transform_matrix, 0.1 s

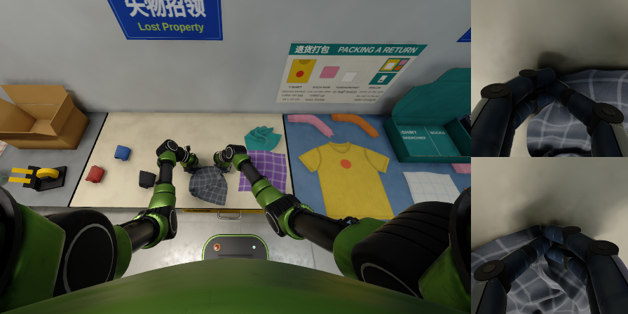R 517 67 818, 0 0 -100, -33 -94 0, 0, tips 0 -8 146, 12 4 147, -12 3 146. L 511 230 818, 0 1 -100, 8 -100 -1, 0, tips 0 5 144, 12 -3 147, -12 -1 145. Base. Head 0 62. Camera 98 1 1754, 47 0 -88, 0 -100 0
right matrix: 0.943 -0.334 -0.002 0.517 -0.334 -0.943 0.002 0.067 -0.003 -0.001 -1.000 0.818; gripper: 0.000; thumb: 0.000 -0.008 0.146; index: 0.012 0.004 0.147; middle: -0.012 0.003 0.146
left matrix: 0.997 0.075 -0.004 0.511 0.075 -0.997 0.007 0.230 -0.003 -0.007 -1.000 0.818; gripper: 0.000; thumb: 0.000 0.005 0.144; index: 0.012 -0.003 0.147; middle: -0.012 -0.001 0.145
base: 0.000 0.000 0.000
head: 0.000 1.084

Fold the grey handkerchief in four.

right matrix: 0.943 -0.334 -0.004 0.517 -0.334 -0.943 0.001 0.066 -0.004 0.001 -1.000 0.815; thumb: 0.000 0.010 0.137; index: 0.012 -0.009 0.140; middle: -0.012 -0.007 0.140
left matrix: 0.997 0.075 -0.003 0.511 0.075 -0.997 0.007 0.230 -0.003 -0.007 -1.000 0.818; thumb: 0.000 -0.009 0.137; index: 0.012 0.009 0.140; middle: -0.012 0.010 0.141
head: 0.003 1.083
